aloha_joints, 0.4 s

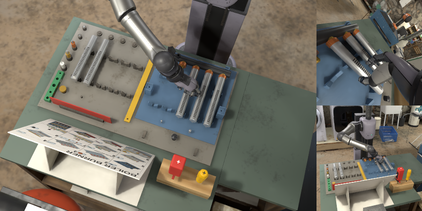R joints 91 43 76 102 -67 -46 -43, 455 -3 68, 0 0 -100, 1 100 0, 39, tips 12 14 104, 20 64 106, 5 67 106, -8 34 55. Torso joints 820. Base. Camera 1071 61 1344, -37 -11 -92, -33 94 3
[1.596, 0.747, 1.324, 1.775, -1.169, -0.811, -0.744, 0.48, 0.012, 0.014, 0.104, 0.020, 0.064, 0.106, 0.005, 0.067, 0.106, -0.008, 0.034, 0.055, 0.820, 0.000, 0.000, 0.000]

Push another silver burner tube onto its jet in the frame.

[1.633, 0.990, 1.382, 1.809, -1.061, -0.985, -0.932, 0.47, 0.012, 0.013, 0.104, 0.020, 0.064, 0.106, 0.005, 0.065, 0.105, -0.008, 0.034, 0.056, 0.819, 0.000, 0.000, 0.000]
